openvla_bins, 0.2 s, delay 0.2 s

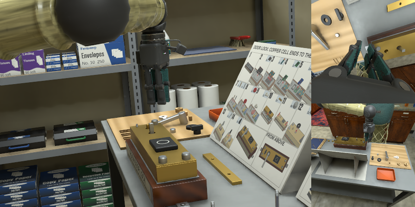R 8 -18 1203, 9 97 21, -37 23 -90, 19. Camera 381, -8 -97 -21

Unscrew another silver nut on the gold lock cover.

124 139 115 134 187 140 44
